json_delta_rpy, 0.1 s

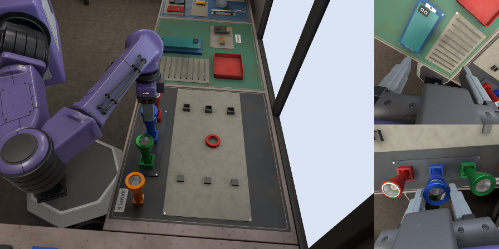R 337 -322 144, 0 0 -100, -28 -96 0, 48. L 581 82 230, 0 0 -100, 0 -100 0, 94. Base. Camera 224 -873 722, 26 60 -75, 94 -35 4

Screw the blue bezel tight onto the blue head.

{"right": {"position": {"x": -0.5, "y": 0.3, "z": -4.2}, "grip": 0.44}}
